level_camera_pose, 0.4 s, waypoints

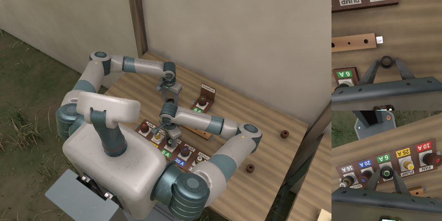R -28 1226 664, 0 100 0, -51 0 86, 46. L -28 1275 956, 0 100 0, -85 0 53, 65. Base. Camera 1292, -4 82 57, 100 4 0
R493806416500600500449500586046 L493819489500600500415500553065 B500500500

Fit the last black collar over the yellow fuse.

R493808416500600500449500586036 L493819489500600499416501554064 B500499500
